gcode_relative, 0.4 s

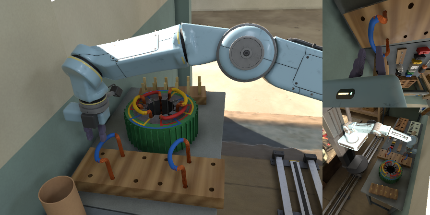R 780 -29 144, 4 0 -100, -100 -2 -4, 25. Base. Camera 475 436 561, 24 -80 -55, -97 -23 -8

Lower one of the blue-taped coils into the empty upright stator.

G91 G1 X1.8 Y1.1 Z-15.1
